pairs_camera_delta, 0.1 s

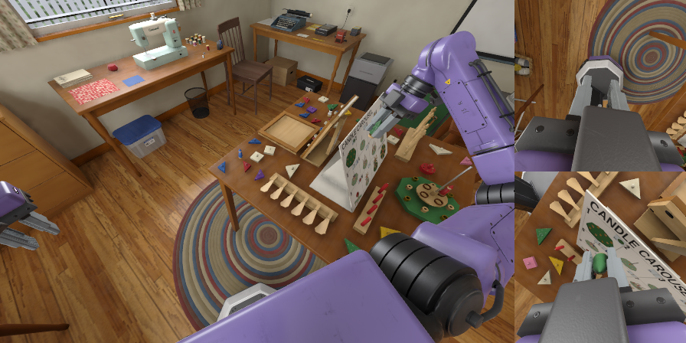R 355 -123 559, -33 65 68, -20 -75 63, 22. L -442 129 377, 1 62 78, 61 -63 49, 27. Base. Camera 1426, 0 -62 -79

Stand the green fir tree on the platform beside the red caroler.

R: position x=+53 y=+23 z=-2 rotation rx=-0.9 ry=+8.8 rz=+10.3 grip=-8 | L: position x=-1 y=+0 z=+1
